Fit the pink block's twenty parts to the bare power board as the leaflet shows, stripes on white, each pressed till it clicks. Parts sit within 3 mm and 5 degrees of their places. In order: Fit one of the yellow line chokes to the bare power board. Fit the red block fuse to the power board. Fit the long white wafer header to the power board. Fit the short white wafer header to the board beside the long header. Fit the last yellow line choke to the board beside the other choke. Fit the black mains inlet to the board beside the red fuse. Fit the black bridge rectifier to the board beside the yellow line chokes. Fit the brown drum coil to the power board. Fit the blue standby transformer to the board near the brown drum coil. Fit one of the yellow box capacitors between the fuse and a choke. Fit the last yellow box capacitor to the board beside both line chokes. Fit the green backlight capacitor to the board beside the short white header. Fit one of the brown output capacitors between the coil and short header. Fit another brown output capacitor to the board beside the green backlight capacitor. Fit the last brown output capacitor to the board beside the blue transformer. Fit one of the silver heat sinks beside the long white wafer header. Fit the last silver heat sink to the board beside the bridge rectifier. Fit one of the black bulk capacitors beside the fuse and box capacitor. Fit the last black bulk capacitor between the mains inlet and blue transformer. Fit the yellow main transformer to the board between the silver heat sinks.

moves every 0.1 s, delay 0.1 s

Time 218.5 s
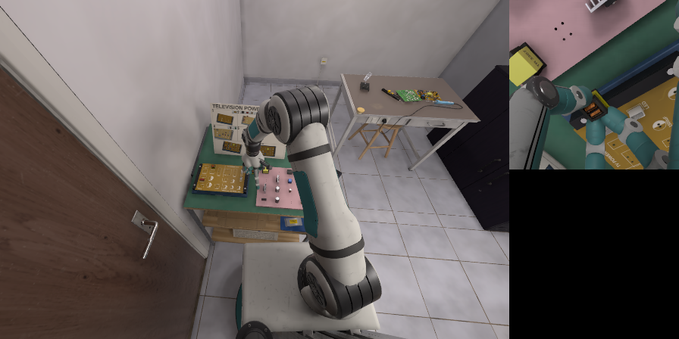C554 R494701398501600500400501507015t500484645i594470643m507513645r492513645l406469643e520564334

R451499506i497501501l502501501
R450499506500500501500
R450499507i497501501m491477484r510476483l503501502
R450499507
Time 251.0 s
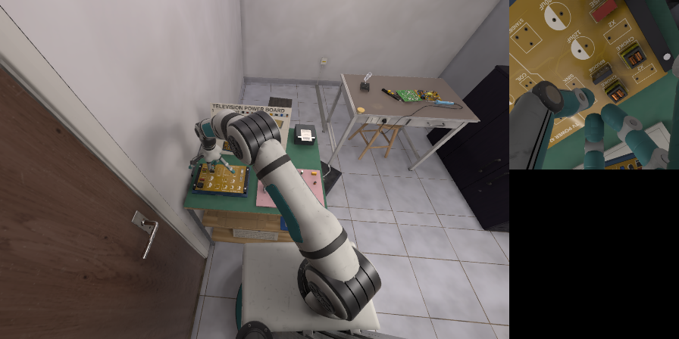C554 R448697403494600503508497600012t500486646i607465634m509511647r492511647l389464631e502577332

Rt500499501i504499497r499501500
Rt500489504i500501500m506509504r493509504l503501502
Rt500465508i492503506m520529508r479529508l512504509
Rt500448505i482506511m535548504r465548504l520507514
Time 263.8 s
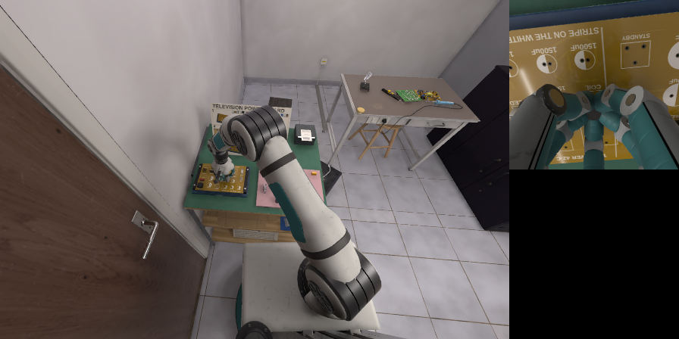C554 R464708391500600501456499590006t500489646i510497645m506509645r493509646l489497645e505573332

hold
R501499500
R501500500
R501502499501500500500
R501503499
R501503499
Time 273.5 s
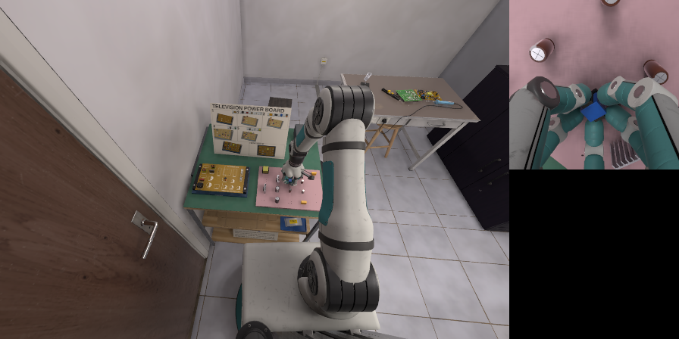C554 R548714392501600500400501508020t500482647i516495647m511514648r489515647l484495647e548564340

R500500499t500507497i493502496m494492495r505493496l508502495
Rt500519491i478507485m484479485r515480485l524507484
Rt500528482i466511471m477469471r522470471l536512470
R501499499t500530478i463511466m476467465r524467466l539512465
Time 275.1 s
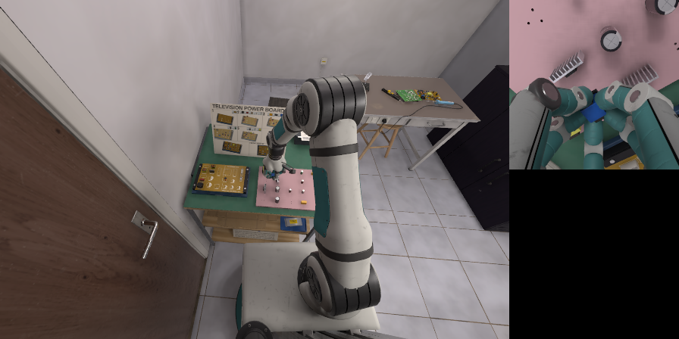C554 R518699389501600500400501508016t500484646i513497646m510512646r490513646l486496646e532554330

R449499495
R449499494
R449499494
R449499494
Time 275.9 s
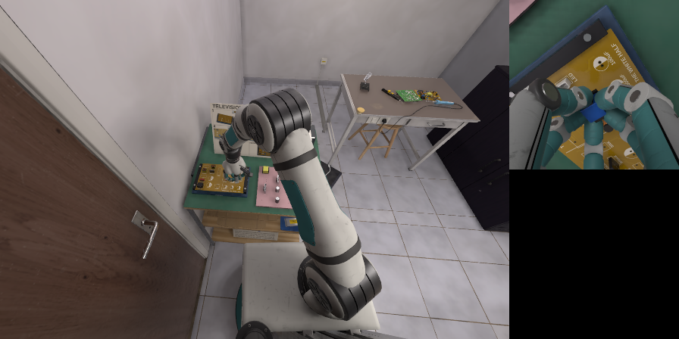C554 R473699385501600500400501507016t500484646i513497646m510512646r490513646l486496646e509562326

R454504494
R464511495
R477515497
R491515499
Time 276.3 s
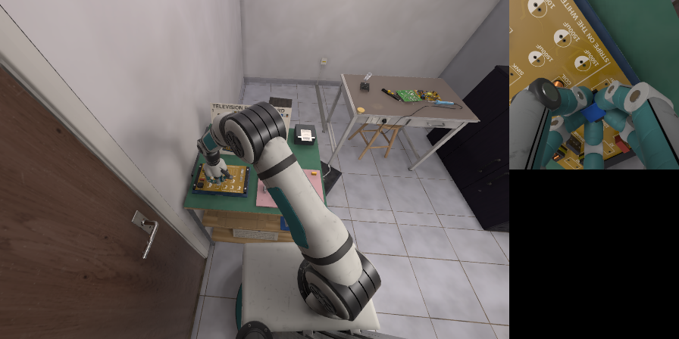C554 R455702383501600500400501507016t500484646i513497646m510512646r490513646l486496646e501569326

R499512499
R502508499
R501504499501500501500
hold
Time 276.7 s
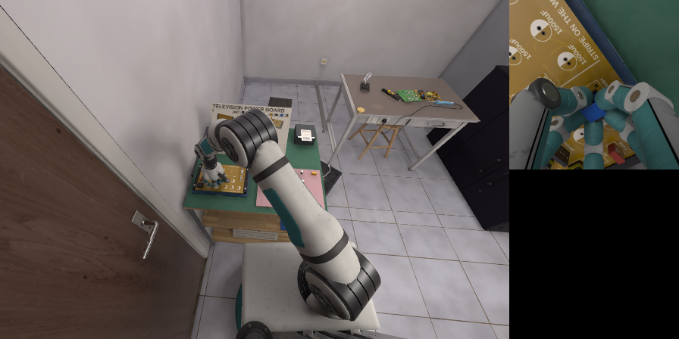C554 R453707382500600500400500507016t500484646i513497646m510512646r490513646l486496646e500572327

hold
hold
R501500499499500501500
hold
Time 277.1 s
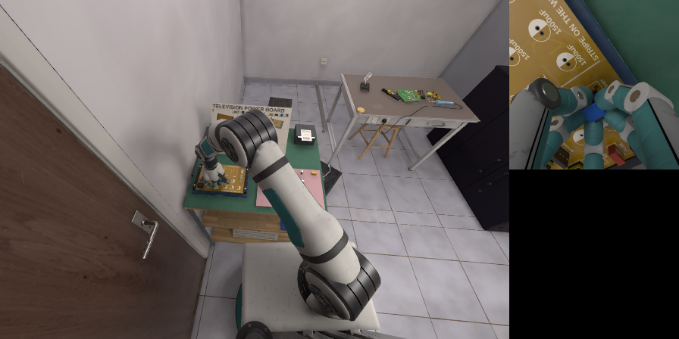C554 R453708382500600500400500507016t500484646i513497646m510512646r490513646l486496646e500572327

R501502499500500501500
R501503498i463509467r526471469l538507467
R501503498
R501502499
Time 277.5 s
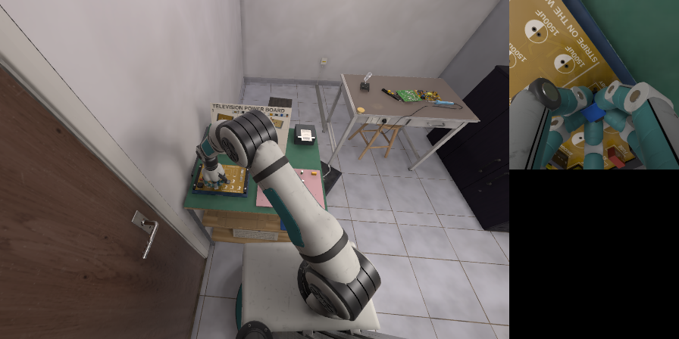C554 R453709382499600500400499507016t500484646i513497646m510512646r490513646l486496646e500573328

hold
hold
R501502499
R501505499
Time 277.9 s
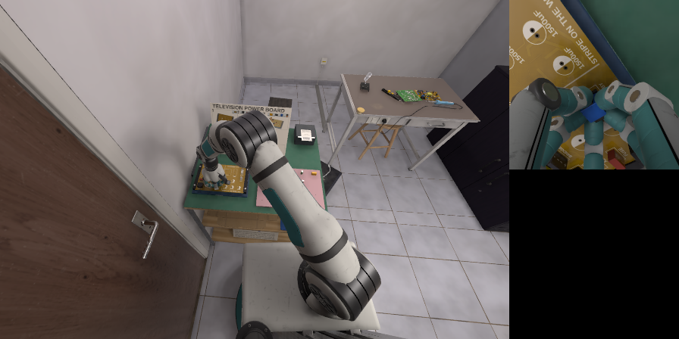C554 R453710382499600500400499507016t500484646i513497646m510512646r490513646l486496646e499573328

R501507499
R501509499
hold
R501508499i464511466m476468465r523469467l537511466
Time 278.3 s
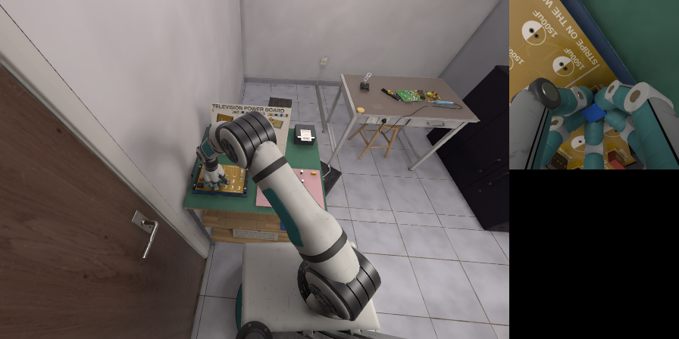C554 R452710383499600500400499507015t500484646i513497646m510512646r490513646l486496646e499574329

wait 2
R501503499
R501499499t500523485i471508477m480474476r519475477l530509477
R501499499t500508496i489503494m493490494r507490494l512503494
R501499499t500499500i499500500m500499500r500499500l501500500
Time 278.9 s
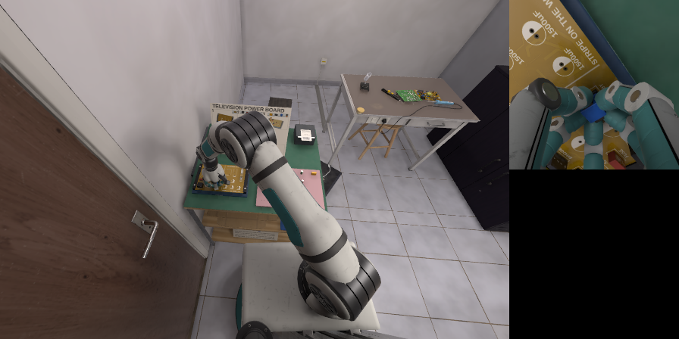C554 R453710382499600500400499507016t500484646i514497645m510512646r490513646l486497646e499573328

Ri500500499m500500499r500500499l500500499
Rt500500499i500500499m500500499r500500499l500500499
Rt500500499i500500499m500500499r500500499l500500499
Rt500498499i502500499m501502499r499502499l498500499
Rt500497499i502499499r498502499l497499499
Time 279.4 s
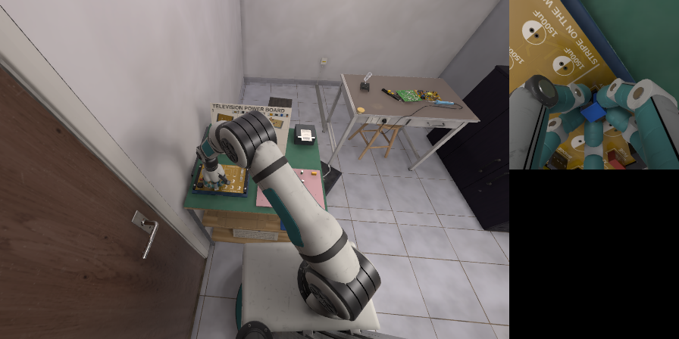C554 R453710382499600500400499507021t500481646i516496646m512514646r488515646l483496646e499573328

Rt500497500i502499500m501502500
Rt500499500i503499500r499501500l498499500
R501498499t500500501i503499501m501502501r500501501l498499501
R501496499t500500501i502499501l498499501
R501493499t500499501i502499501
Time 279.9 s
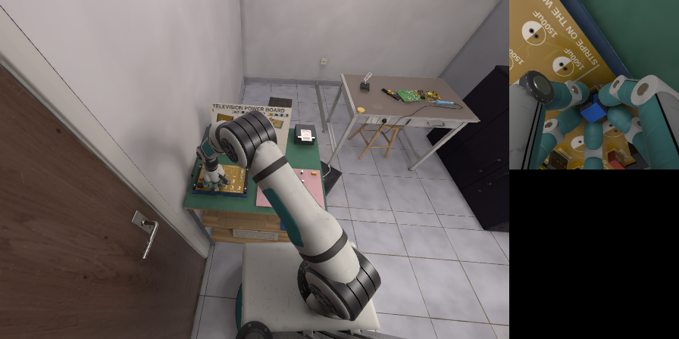C554 R453710382499600500400499507026t500479646i519495646m513517646r487517646l481495646e499573328

R501488499i501499501m500501500l499499501
R503484499t500498500i502498500m501502500r499502500l498498500
R514482497t500497500i503498500m501503500l497498500
R527483494500498500500i503499500
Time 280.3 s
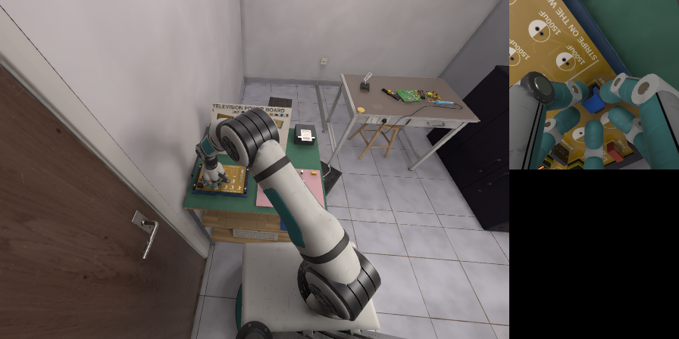C554 R454705382499600500400499507029t500477647i521493646m513518646r487518646l479493646e502568326

R540488492500497500500
R548494490500496500500
R551497489500496500500
R551498488500496499500
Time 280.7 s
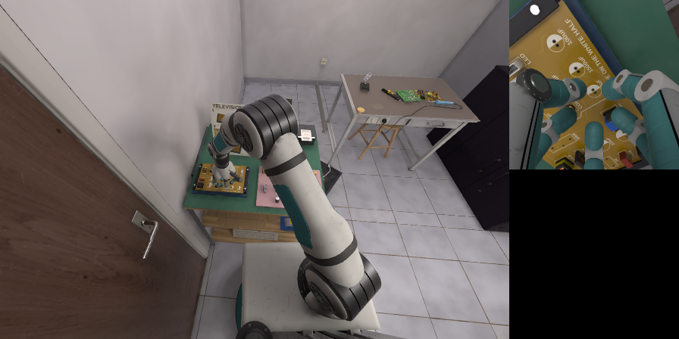C554 R472701379498600500400498502032t500475647i523493646m514520646r486519646l477492646e512559325

R552499488500496499500
R552500489500496499500
R552499489500496499500
R551499489500496499500
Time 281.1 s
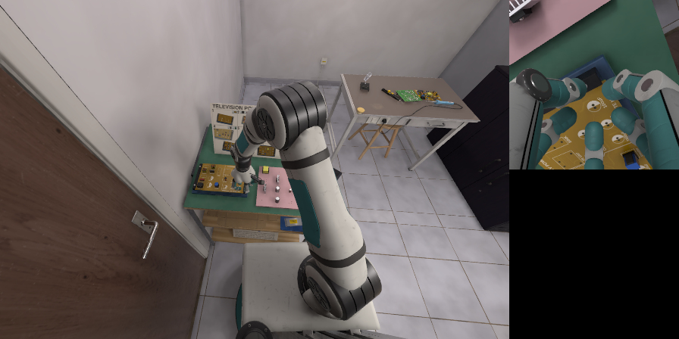C554 R494701374499600500400499496032t500475647i524493646m514520647r486519646l477492646e522552324

R551499489500496500500
R552499489500496500500
R552499489500496499500
R551500488500496499500
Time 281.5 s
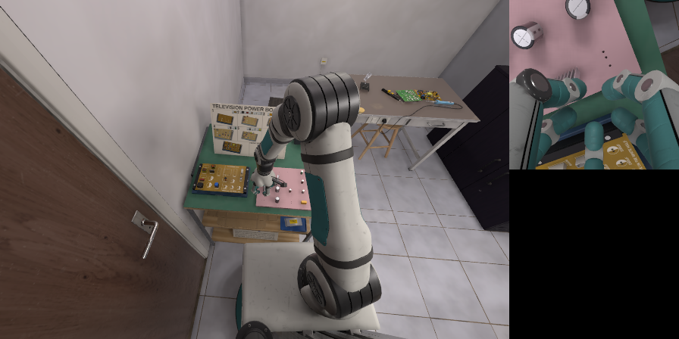C554 R516701370499600500401499490032t500475647i524493646m514520647r486519646l477492646e533548323

R551499489500496499500
R552499489500496499500
R552499489500496499500
R551500488500496499500
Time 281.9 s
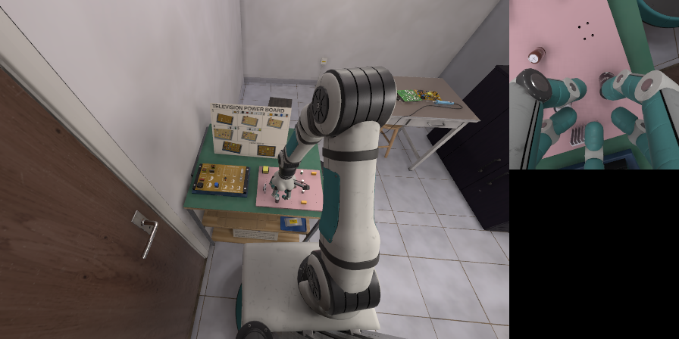C554 R539701366499600500401499484032t500475647i524493646m514520647r486519646l477492646e545546322

R551503489500496499500
R548508490500496499500
R534513493500497499500
R519515495500498499500
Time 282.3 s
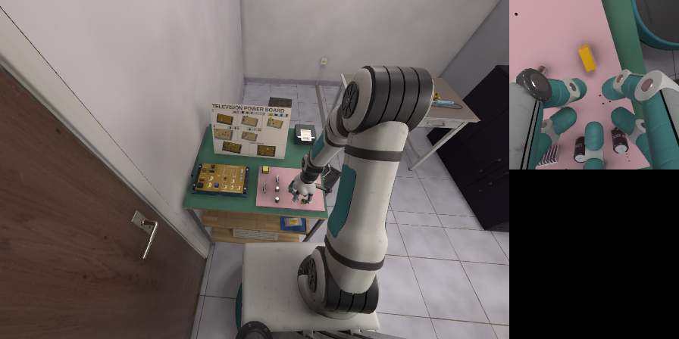C554 R559703362500600500402499478032t500475647i524493646m514520647r486519646l477492646e556547324

R508511498
R502505499
hold
hold
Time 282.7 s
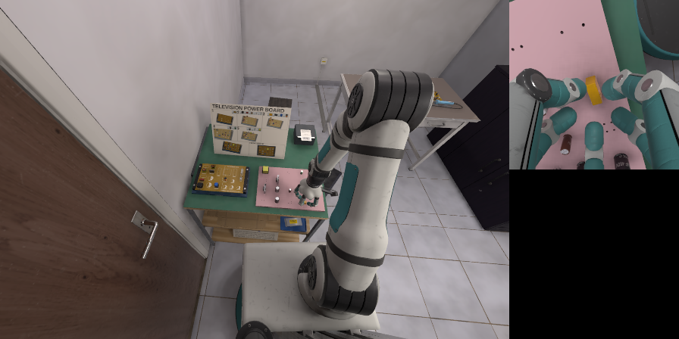C554 R562707361500600500403500477032t500475647i524493646m514520647r486519646l477492646e557549326

hold
hold
hold
R500500499
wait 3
R500508498
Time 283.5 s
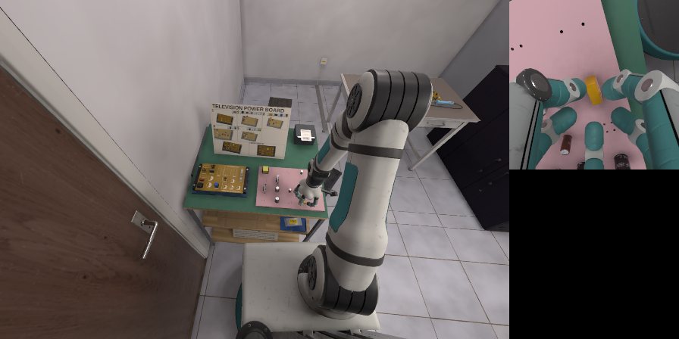C554 R562707361500600500403500477032t500475647i524493646m514520647r486519646l477492646e557549326

R500516498500499500500
R500517499
R501512499
R501506498
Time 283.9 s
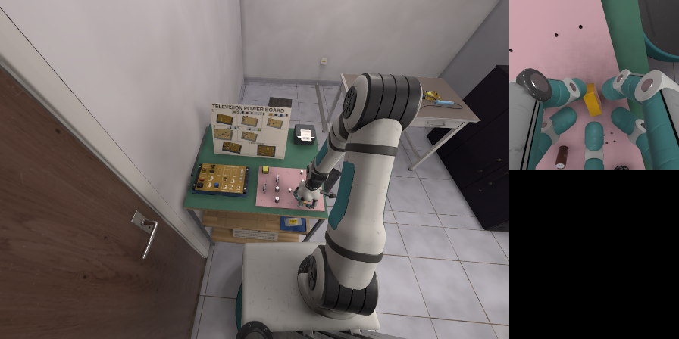C554 R562714361500600500403500476032t500475647i524493646m514520647r486519646l477492646e558554331

hold
hold
Rt500502500i499500500m499499500l501500500
Rt500505500i496501500m497496500r502497500l504501500
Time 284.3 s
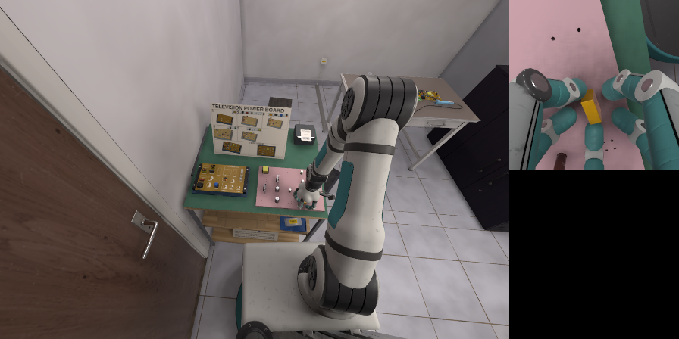C554 R562715361501600500403500476032t500476647i523493646m514520646r486519646l477492646e558555332

Rt500505500
Rt500505500i496501500m497496500l504502500
Rt500501500i495501500m497496500r500501500l504502500
Ri495501500m497496500l504502500
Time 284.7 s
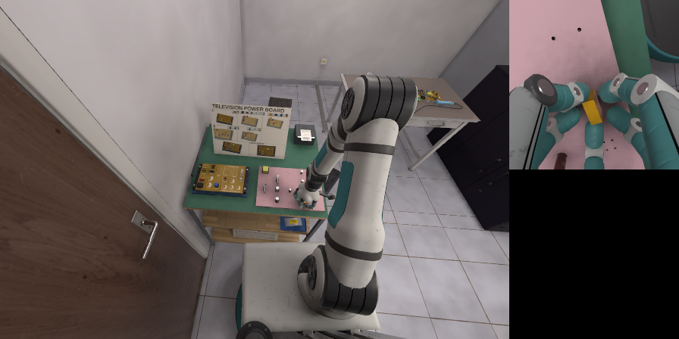C554 R562715361501600500403500476024t500480647i519494647m511516647r487518647l481494646e558555331

Ri495502500m497495500l504501500
Ri495502500m497495500l505501500
Ri495502500m497495500l505501500
Ri495502500m497495500r499500500l505502500
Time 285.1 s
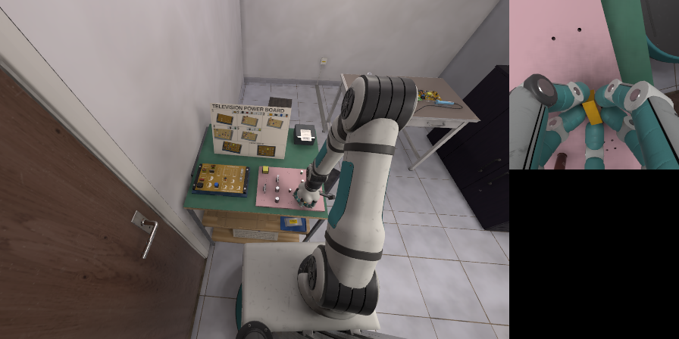C554 R562715361501600500403500476021t500480647i513496647m508511647r487519646l486495647e558554331

Ri495502500m499499499l503501500
Rt500506497i492503495m494492494r504494497l508503495
Rt500518490i477507483m485479482r514481487l523508483
Rt500527482i466511468m478469468r521471474l535512468
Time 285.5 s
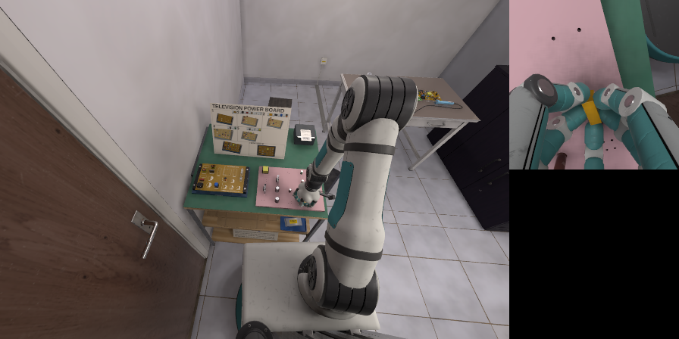C554 R562715361501600500403500476017t500482646i510497646m506509646r488517645l487496647e558555331

R500498500t500523485i470509474m480473473r518475479l532510473
R500494500t500520488i474509479m482476478r515477483l529509477
R500487499
R500478499
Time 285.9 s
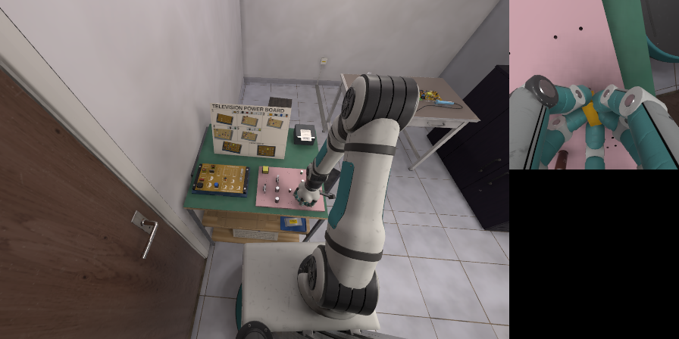C554 R562712361501600500403501476015t500483645i509497645m506508646r489517645l488496646e557553329

R498471499
R484470504
R467474509t500521486i472509477m481475475r515475480l531509474
R455484513500500501500t500520488i473508479m482476477r515476482l530509476
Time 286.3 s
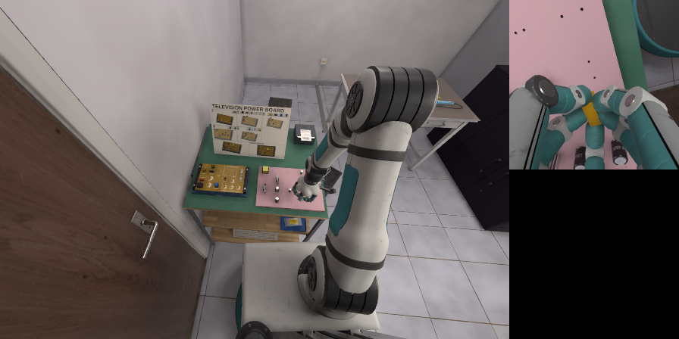C554 R555700363501600500403501476015t500483645i509497645m506508646r489517645l488496646e552545321

R450493514t500522485i471509475m480474473r516474478l533510472
R449498514t500525483i468510471m479471469r518471475l536511468
R449500514501500500500t500527480i465511466m477469464r520468471l538512463
R449500514i465511467m477469465
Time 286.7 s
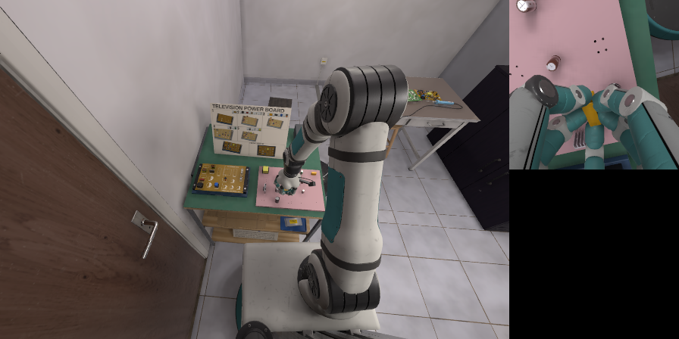C554 R533698369501600500403501476015t500483645i509497645m506507646r489516645l488496646e540546322

R448500514t500527481
R449499514i466511467
R449499514
R449499514
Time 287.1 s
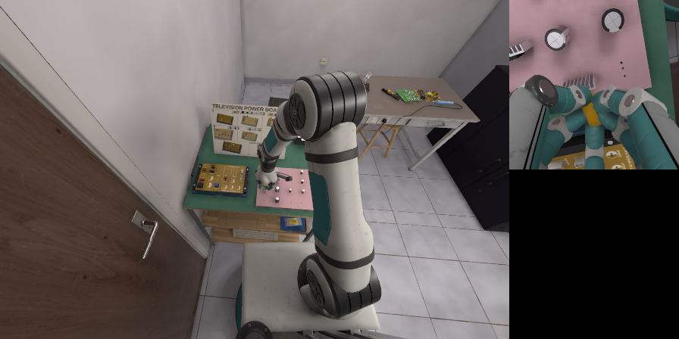C554 R510698376501600501403501476014t500483645i509497645m505507646r489516645l488496646e528550324

R449499514t500522485i471509475m480474473r516473478l534509471
R450499514t500519488i475508480m483478478r513476482l530508476
R449499514t500522486i472509476m481475474r515473479l533509471
R449499514501500501500t500519489i475508480m483478479r513476483l530509476
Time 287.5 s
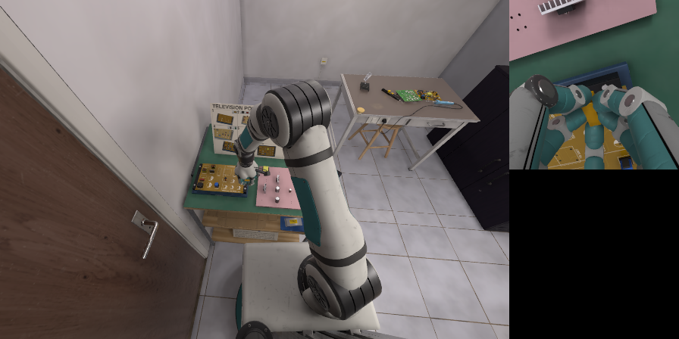C554 R487699382501600501403501476015t500483645i509497645m505508646r488516645l488496646e517556326

R449499514
R450499514t500520488l531509475
R450499514
R449499514
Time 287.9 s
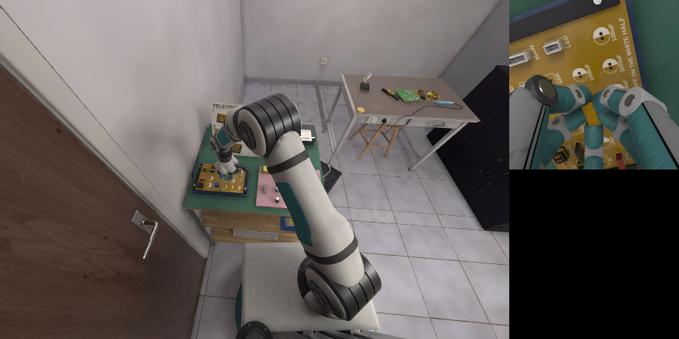C554 R464699388501600501403501476015t500482646i509497645m505508646r488516645l488496646e507565327

R449499514
R449500514501500501500t499521487i473508478m482476477r514474481l532510473
R451502514t499520488i475508480m483478479r513476483l531509475
R459507511
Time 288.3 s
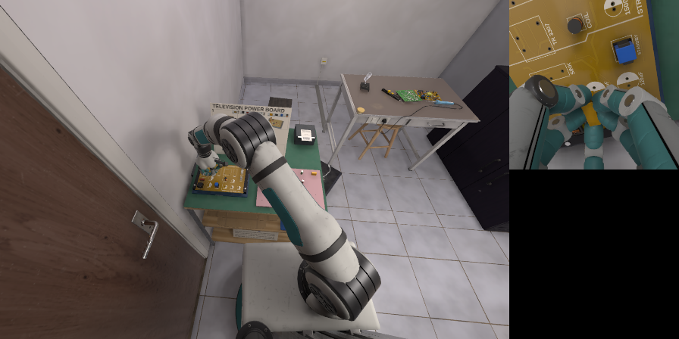C554 R442699395501600502403501476015t500482646i509497645m505508646r488516645l488496646e497579329

R469513508t499521487i473508479m482477478r514474481l533510473
R484516504t499524484i470509474m480474473r517472477l536511468
R496515501t499520488i475508481m483478480r513476483l531509475
R501510499t499520488
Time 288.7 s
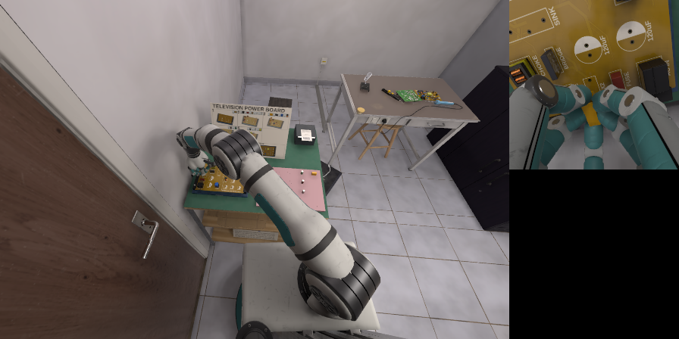C554 R433706397501600502403501476015t500482646i509497645m505508646r488516645l488496646e492591331

R501506499t499520488
R501503499l531510474
Rt499520488
hold
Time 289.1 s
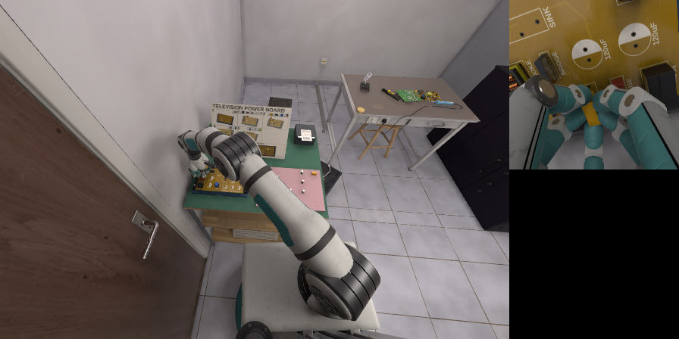C554 R433708397500600502403501476015t500482646i509497646m505508646r488516645l488496646e492592331

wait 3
R502498499
Rt499520488i475507481r513476482l532510473
hold
hold
R502499498501500500500
R502500498502499500500
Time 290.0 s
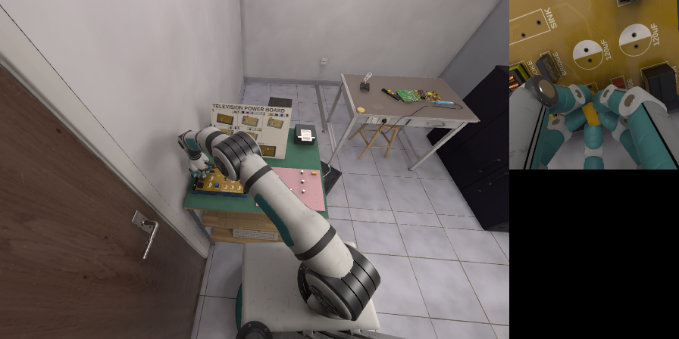C554 R433708397500600502403501476015t500482646i509497646m505508646r488516645l488496646e492591331

R502501498
R501502499t499520487m484479480
R501503499
R501503499
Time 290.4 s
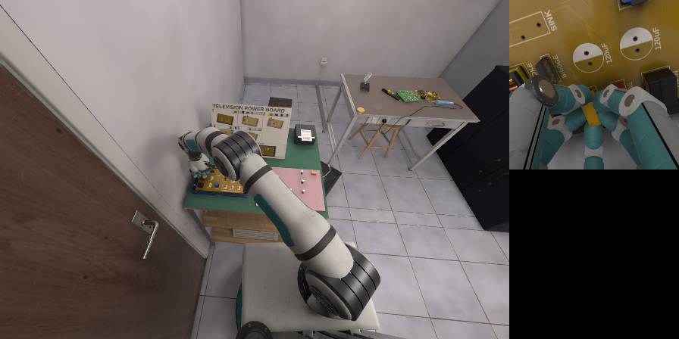C554 R433709397500600504403501475015t500482646i509497646m505508646r488516645l488496646e492591331

hold
R501499499
Rt499520488m484479481r513475482l533510472
Rt499520488i476507481
Rt499520488
R501502499t499520487
R501504499
R501506499t499522486i474507479m483478479r514474480l535510469
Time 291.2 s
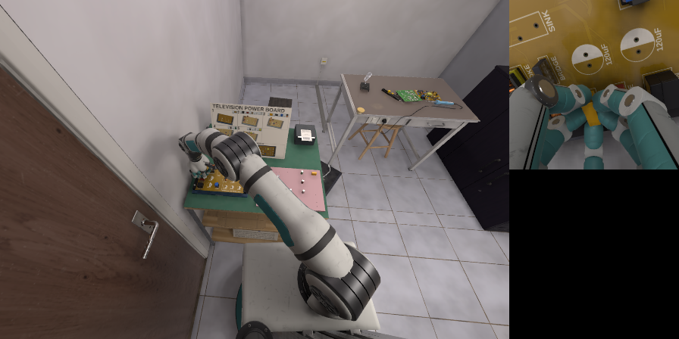C554 R433710397500600504403501475015t500482646i509497645m505508646r488516645l488496646e491592331

R501508499t499524484i471508476m481475475r516471477l537511465
R501509499t499527481i468509472m479473471r518469473l540512460
Rt499528480i467510470m478472469r519468471l541513458
Ri465512465m477469464r522470471l537513465
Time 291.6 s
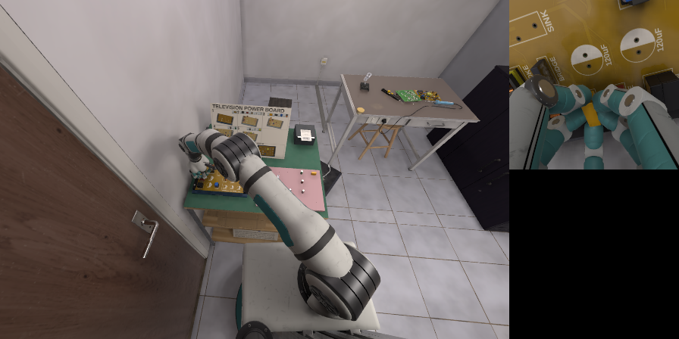C554 R433710397500600504403501475014t500483645i509497645m505507646r488516645l488496646e491593332

hold
R501507499
R501503499
R501499499t500521486i472509476m482475475r517476480l530510476
Rt500508496i489503493m493490493r506491494l512504493
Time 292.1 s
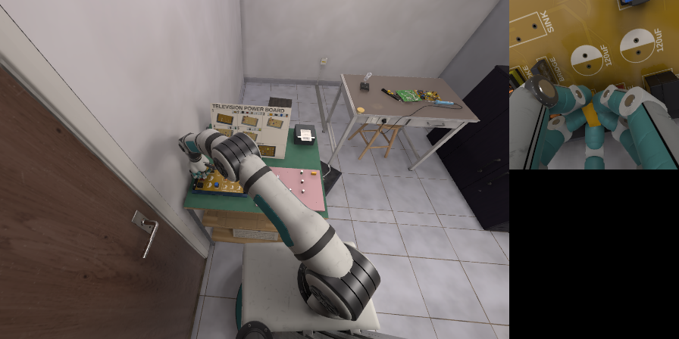C554 R433710397500600504403501475014t500483645i509497645m505507646r489516645l488496646e491592331

R501499499t500499500i501500500m500499500r500499500l501500500
Rm500501500r500501500l499500500
Rt500500499m500500499
Rt500500499i500500499m500500499r500500499l500500499
Rt500498499i501500499m501501499r499501499l498500499
hold
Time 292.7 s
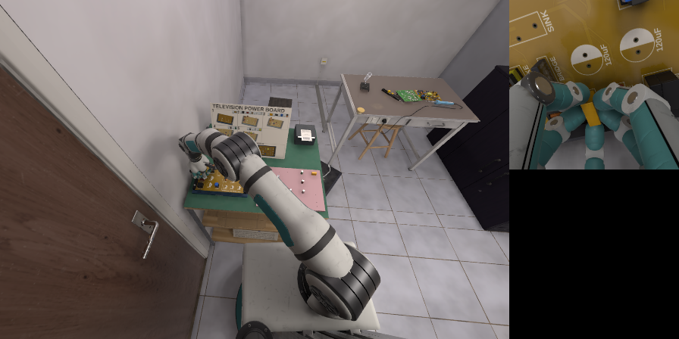C554 R433710397500600504403501475021t500479645i512496645m507509646r487518645l486495646e492592331

Rr499501500
Ri501500500l498499500
Rt500501500
R501496499t500502500m501501500r501499500l497499501
R501492499t500503501m501501501r501498500
R501487499t500502500r502498500
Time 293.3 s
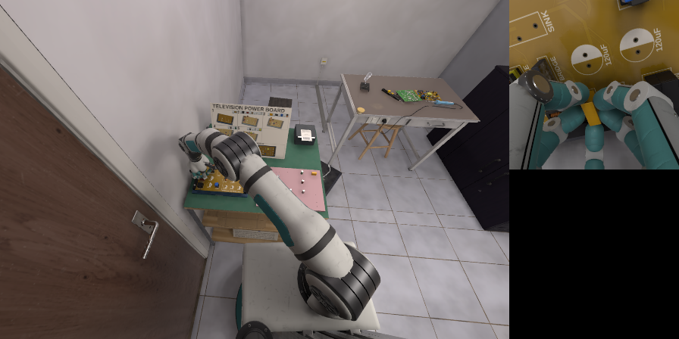C554 R433709397500600504403501475021t500480645i513496645m508511645r487518645l483494646e492591331

R504483499t500501500i501500500m501501500r501499500
R516481500t500496500i507498501m504505500r498502501l494498500
R531482501t500495501i510497501m506509500
R544487501l495498501
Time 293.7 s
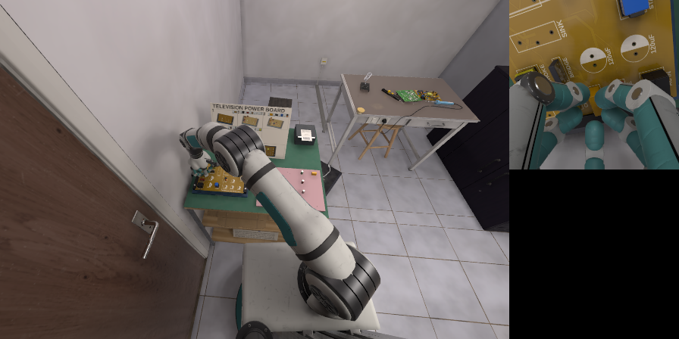C554 R440702397500600504403501475026t500478646i518495646m511515646r487519645l479493646e496582330

R552494501t500498501i506498501r499501501l497499501
R556498502m502502501
R556499502499500500500
R556499501
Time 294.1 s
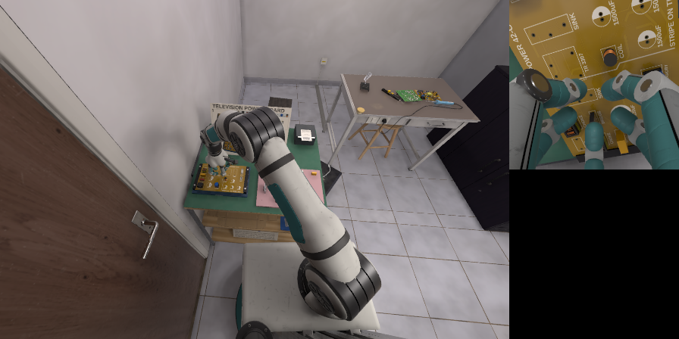C554 R463701398499600503403500475033t500476647i523493646m515520646r486520646l477492646e507571332

R556499501
R556498501
R556499502
R555499502499501499500
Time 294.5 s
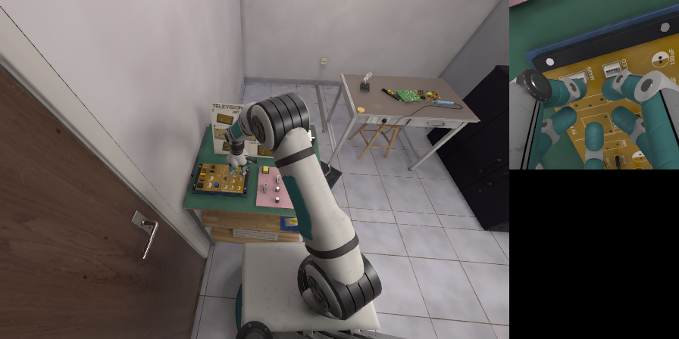C554 R487701400499600503403500475033t500476647i523493646m515520647r486520646l477492647e518564333

R555499501
R556499501
R556499501
R555499501
